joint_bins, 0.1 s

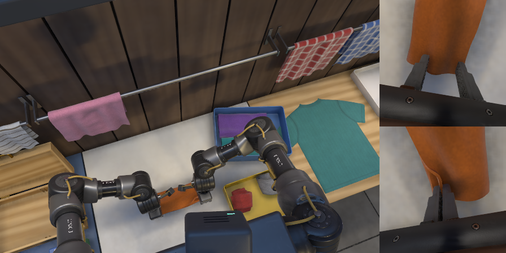R joints 59 14 -113 100 -63 -31 83, 323 -99 33, -5 3 -100, 100 1 -5, 3. L joints 60 15 -113 105 -63 -38 87, 332 98 48, 5 -5 -100, -100 -1 -5, 44. Torso joints 882. Camera 109 27 1284, 39 -13 -91, -31 -95 0

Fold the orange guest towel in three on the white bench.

128 128 128 128 128 128 128 0 128 128 128 128 128 128 128 114 128
